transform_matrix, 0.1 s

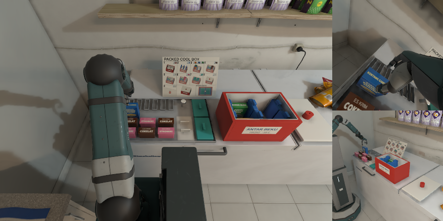R 177 -622 172, 12 0 -99, -1 -100 0, 41, tips 15 8 124, 15 85 125, 6 44 74. Base. Head -90 48. Camera -60 94 865, 0 -67 -74, -100 0 0
matrix: 0.993 -0.005 0.119 0.177 -0.005 -1.000 0.004 -0.622 0.119 -0.004 -0.993 0.172; gripper: 0.041; thumb: 0.015 0.008 0.124; index: 0.015 0.085 0.125; middle: 0.006 0.044 0.074
base: 0.000 0.000 0.000
head: -1.570 0.839

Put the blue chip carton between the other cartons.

matrix: 0.992 -0.007 0.126 0.180 -0.007 -1.000 0.003 -0.622 0.126 -0.004 -0.992 0.152; thumb: 0.016 0.008 0.124; index: 0.015 0.086 0.125
